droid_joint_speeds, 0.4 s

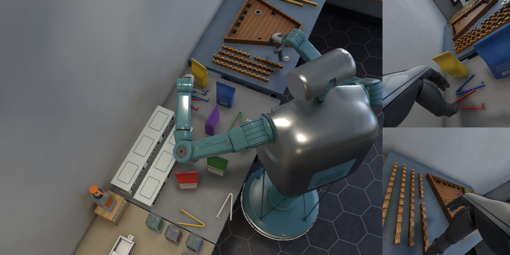R joints 47 10 -31 104 10 -100 33, 553 -115 163, 0 0 -100, 100 0 0, 96, tips 15 -12 123, 21 106 124, 4 106 125. L joints 26 56 -11 109 58 -74 2, 496 361 147, 1 4 -100, -94 35 0, 44, tips 15 -18 124, 21 -76 126, 4 -78 125. Torso joints 314. Base. Camera -441 585 1641, 44 -10 -89, -33 -94 -6

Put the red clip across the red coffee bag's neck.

[0.00, 0.00, 0.00, 0.00, 0.00, 0.00, 0.00, 0.00, 0.000, 0.000, 0.000, 0.000, 0.000, 0.000, 0.000, 0.000, 0.000, 0.45, -0.27, -0.29, -1.18, 0.40, 0.24, -1.44, 0.73, 0.000, -0.011, 0.000, 0.000, 0.013, 0.000, 0.000, 0.016, 0.000, 0.000, 0.000, 0.000, 0.000]
